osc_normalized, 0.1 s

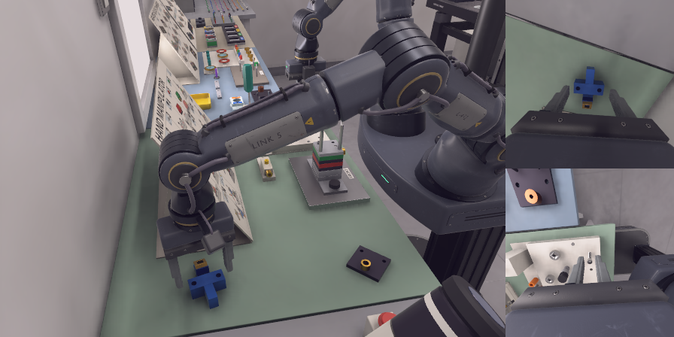R 295 -284 851, 0 0 -100, -100 -1 0, 20. L 629 318 828, 0 0 -100, 97 23 0, 76. Base. Camera 587 753 1323, -10 -82 -56, -99 14 -4

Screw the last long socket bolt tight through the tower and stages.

[0.000, 0.000, 0.000, 0.000, 0.000, 0.000, 1.00, -0.002, 0.001, 0.001, 0.000, 0.000, 0.000, -0.39, 0.000, 0.000, 0.000]
